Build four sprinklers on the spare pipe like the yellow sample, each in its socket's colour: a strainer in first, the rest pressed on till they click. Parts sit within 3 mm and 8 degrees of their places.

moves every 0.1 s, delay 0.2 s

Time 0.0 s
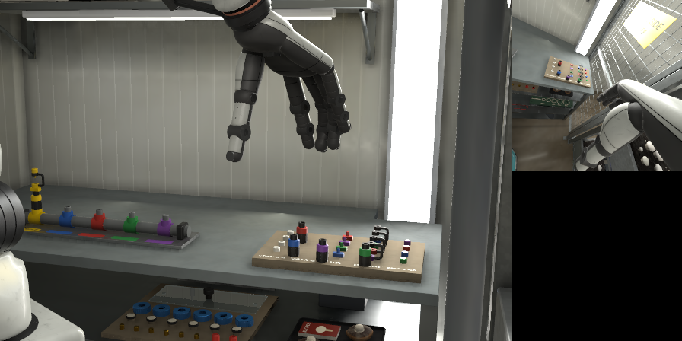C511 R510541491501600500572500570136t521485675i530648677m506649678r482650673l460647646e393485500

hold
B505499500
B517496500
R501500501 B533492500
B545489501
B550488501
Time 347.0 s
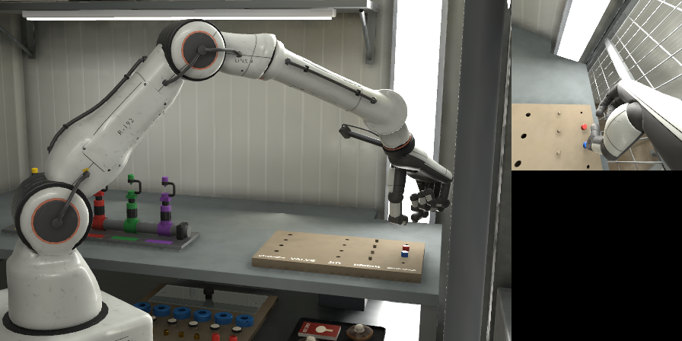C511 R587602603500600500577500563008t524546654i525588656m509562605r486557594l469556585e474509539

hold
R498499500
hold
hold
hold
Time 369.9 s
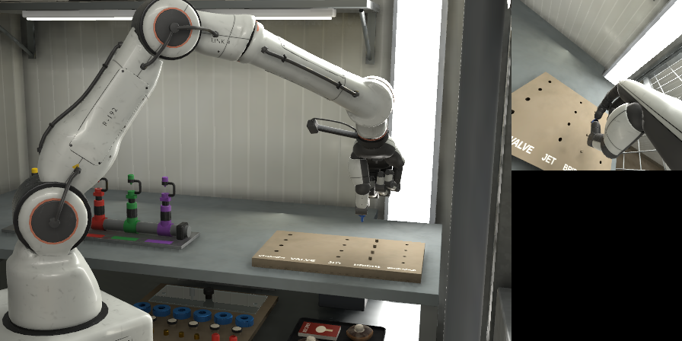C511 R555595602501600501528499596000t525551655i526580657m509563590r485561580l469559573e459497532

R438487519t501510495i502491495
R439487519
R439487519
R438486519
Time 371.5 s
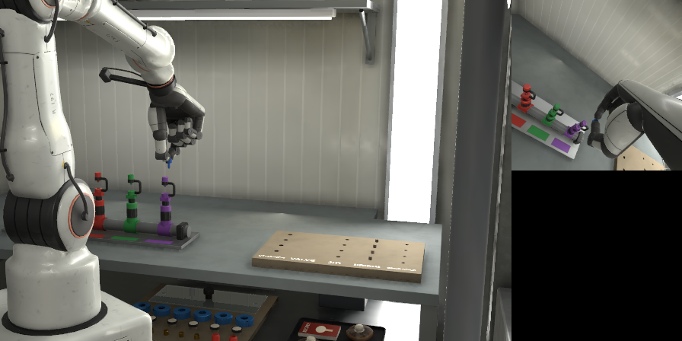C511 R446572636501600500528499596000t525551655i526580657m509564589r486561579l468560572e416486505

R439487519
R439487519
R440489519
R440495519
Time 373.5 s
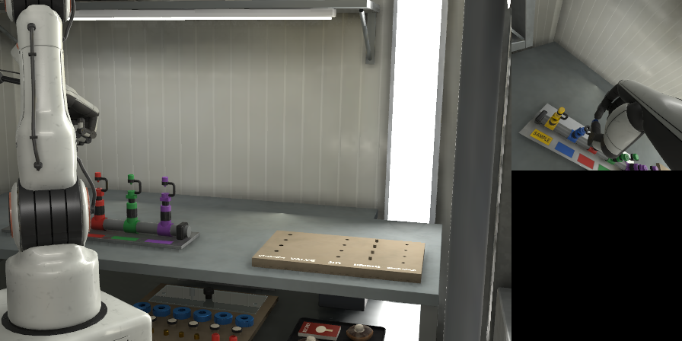C511 R386576655500600500528500596000t524551655i526580657m509563590r486561581l469559573e414486527

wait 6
R501500499
R501502498
R501503497
R500503498
R500503498
R501503498
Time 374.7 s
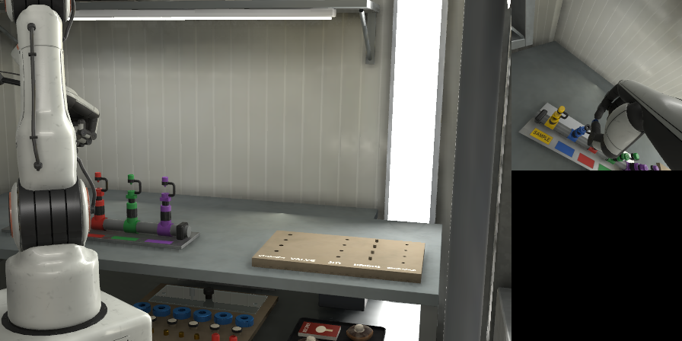C511 R386577655500600500528500596000t524551655i526580657m509563590r486561581l469559573e414486527

R501503498i500496498
R501503498
R500504499
R500504499
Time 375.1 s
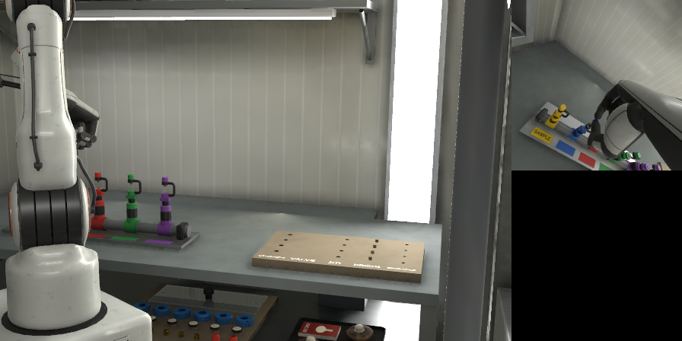C511 R386579655500600500528500596000t524551655i526580657m509563590r486561581l469559573e414486527

R501504499
R501504499
R501504499
R500504499
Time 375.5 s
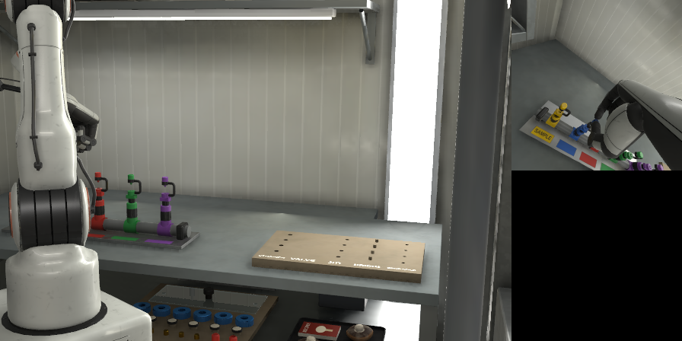C511 R386581655500600500528500596000t524551655i526580657m509563590r486561581l469559573e414486527

R500504499
R501503499
R501502499
R501502499
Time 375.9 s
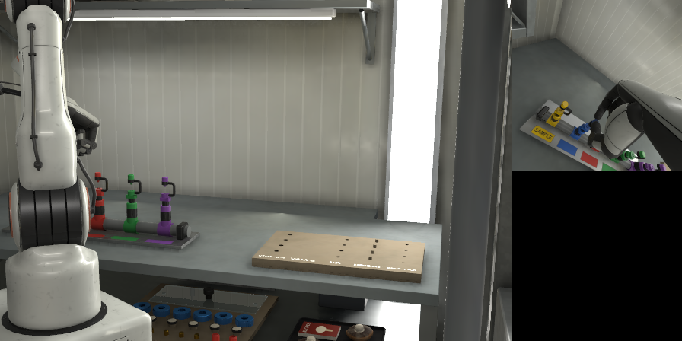C511 R386583654500600500528500596000t524551655i526580657m509563590r486561581l469559573e414486528

R501502499
R501502499
R501502499
hold
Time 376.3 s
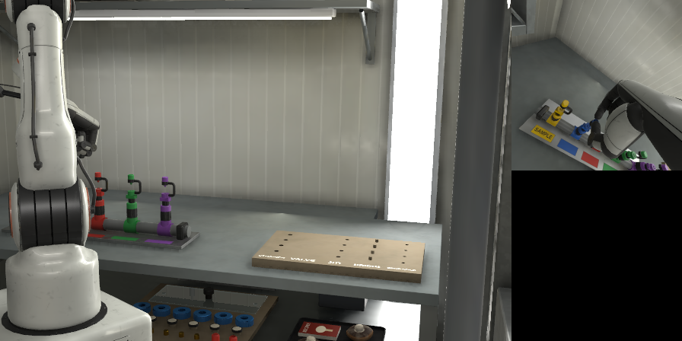C511 R386584654500600500528500596000t524551655i526580657m509563590r486561581l469559573e414486528

Rt500506497
Ri501495498r500500499
Rt500507496i501494497l500501499
Rt501512494i502489494m500500501r500500501l501500501
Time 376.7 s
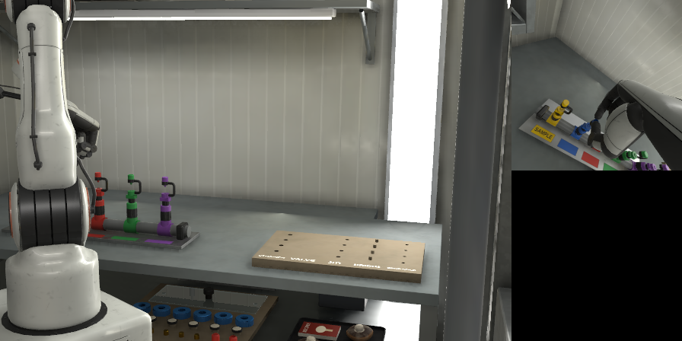C511 R386585654500600500528500596000t524551655i526580657m509563590r486561581l469559573e414486528

R501502499t502520489i504481489m500500502
R501504499t504528484i506474483m500500501
R501506498m500500499r500500499l500500499
R501508498
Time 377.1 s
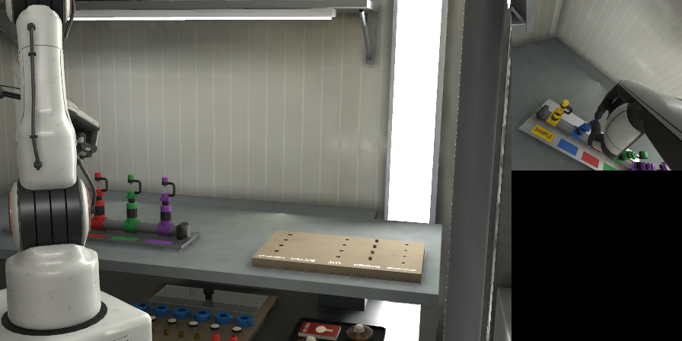C511 R386585654500600500528500596000t524551655i526580657m509563591r486561581l469559574e414486528

R501510498t503528484r499500498
R501512497m500501499
R501515497
R501516497
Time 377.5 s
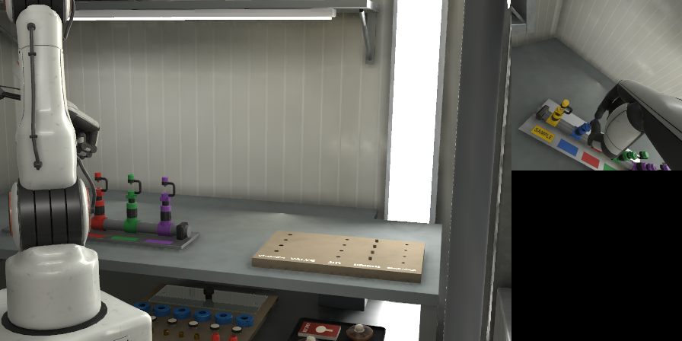C511 R386585655500600501528499596000t525551654i526581657m509563590r486561580l469559573e414486528

hold
R501513497
R501510498
R501506498
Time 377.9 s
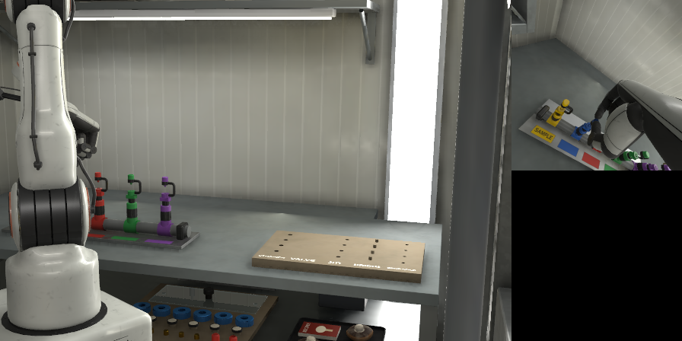C511 R386585654500600502527499596000t525551654i526581656m509564589r485561580l469559573e414486528

R501503498
R501501499
hold
hold
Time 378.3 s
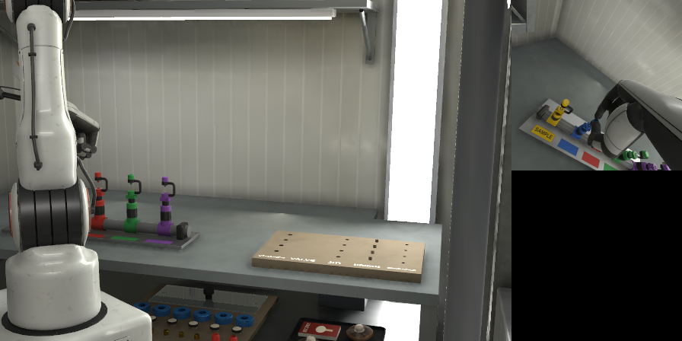C511 R386585654500600501528500596000t524551655i526581657m509564589r485561580l469559573e414486528

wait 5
R501500499t503524487i505477486r500501499
Rt501510495i502490495
Rt500499500i500501500r500499500
Rr500499500
Rt500498500i500502500
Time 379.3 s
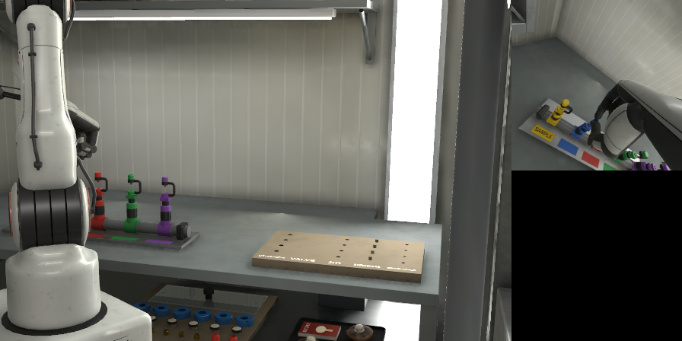C511 R386585654500600500528500596000t525551655i526581657m509564589r485560580l469559573e414486528

Rt500497500i500503500
Rt500495500i499506500m500500501r500500501l500500501
R500498499m500499507r500499502l500499502
R500497499m500499508r500498508l501497507
R500495499m500500508r500498506l501498505
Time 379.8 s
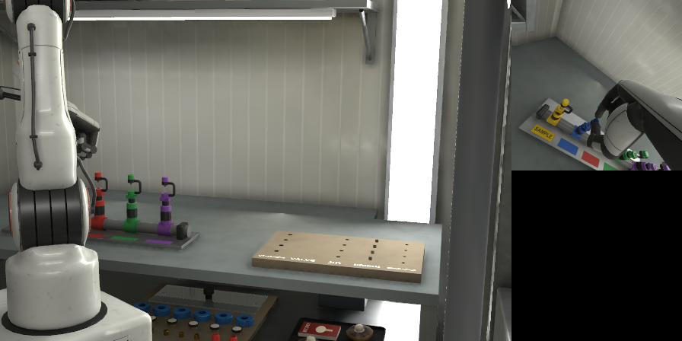C511 R386585654500600500528500596006t524547655i525586657m509564590r486560581l468559573e414486528

R501493499m499499508l502497505
R501491499t500499500i500501500m500498506r500500503l502498504
R503486497t499493500i499507500m500499505r500500503
R506480493t499490500i499509499m500500503r500500503
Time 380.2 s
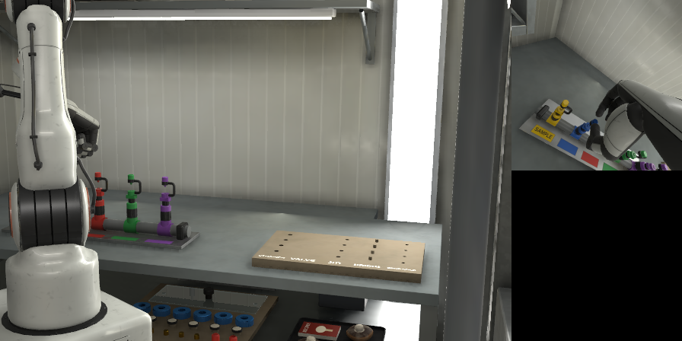C511 R386583654500600500528500596008t524545655i525588657m509562602r486558587l469555580e414486527

R514475483r500500503l500501502
R521473474r500500503
R527474466t500499500
R530476463r500499502l500501501
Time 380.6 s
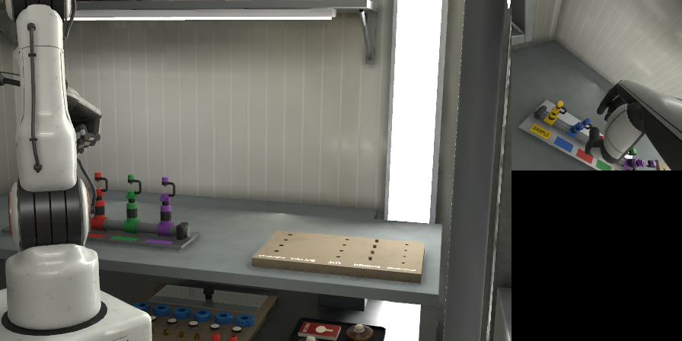C511 R390574649500600501528499596022t523536655i524597656m509562605r486558592l470555583e418485517

R529481464
R526487469
R520495476
R514501484
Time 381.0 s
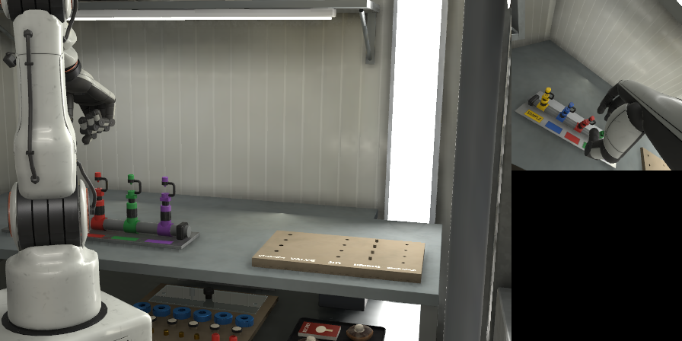C511 R403565634499600502528499596023t523535655i524597656m509562605r486557594l469556585e422487498

R507502492
hold
R501500499
hold
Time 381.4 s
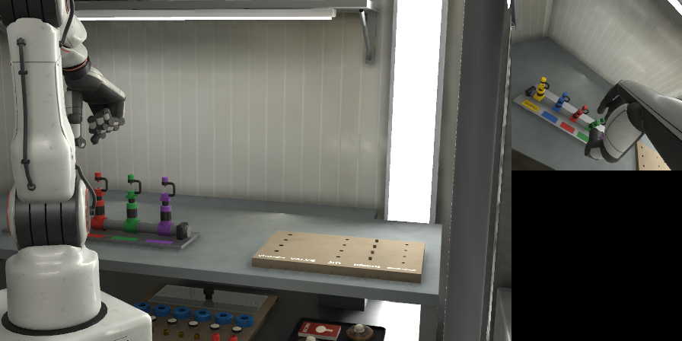C511 R407565628500600501528499596023t523535655i524597656m509562605r486557594l469556585e422488494

hold
hold
hold
hold
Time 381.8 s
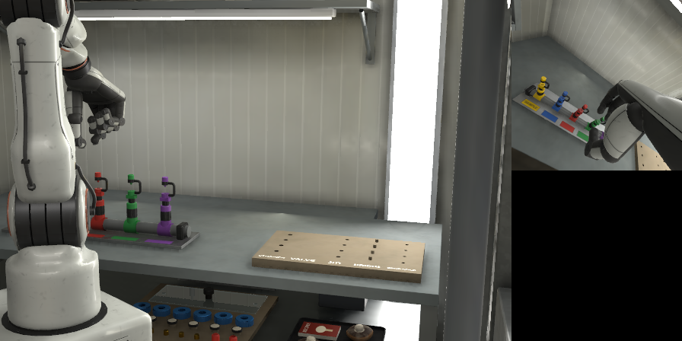C511 R407565628500600500528500596023t523535655i524597656m509562605r486557594l469556585e422488494

hold
hold
hold
hold
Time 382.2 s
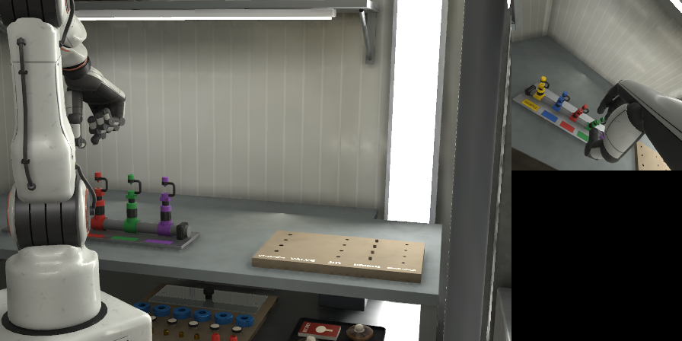C511 R407565628500600500528500596023t523535655i524597656m509562605r486557594l469556585e422488494

done
